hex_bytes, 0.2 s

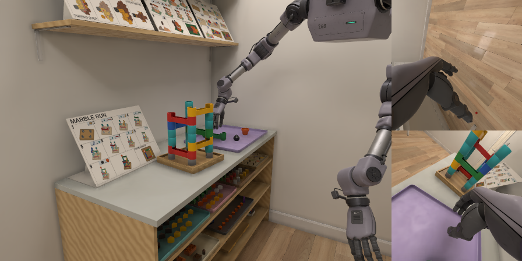R 133 368 1588, 0 100 0, -56 0 -83, 39, tips 15 20 124, 23 74 125, 5 74 125, -11 40 66, -27 38 59. L 528 563 726, 53 84 -12, 65 -31 70, 96, tips 15 12 123, 26 -105 124, 5 -106 125, -16 -106 122, -40 -102 103. Base. Camera 1224, 0 24 97, 100 0 0

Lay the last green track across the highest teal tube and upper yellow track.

85778F84E80E7F978C977800800800800800800800800800800800800800800800800800800800800800000800800800800800800800800800800800800800800800800800800
